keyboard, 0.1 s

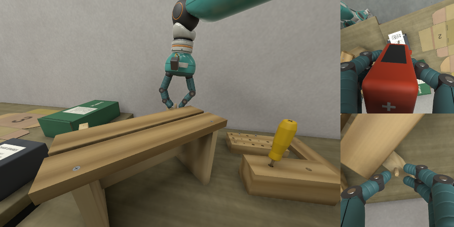R 18 118 377, -10 99 -3, -97 -9 22, 19, tips 0 -19 146, 12 18 147, -12 17 147. L -446 -134 167, 4 100 -4, -83 5 55, 34, tips 0 24 143, 12 -28 147, -12 -28 146. Base. Head 0 22. Camera 1069, 0 38 93, 100 0 0

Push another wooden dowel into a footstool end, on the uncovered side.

R> a1 r4 L> x15
